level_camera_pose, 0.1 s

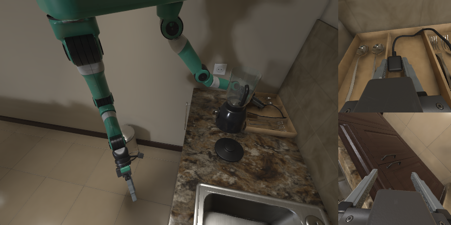R -170 765 292, 28 74 -61, -28 67 69, 80. L 596 685 823, 85 52 -9, -14 6 -99, 35. Base. Camera 922, -1 68 74, 100 1 0
R458691323528574439472567569080 L649671456585552491486506401035 B500500500

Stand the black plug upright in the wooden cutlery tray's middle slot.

L649671456585552491486506401050
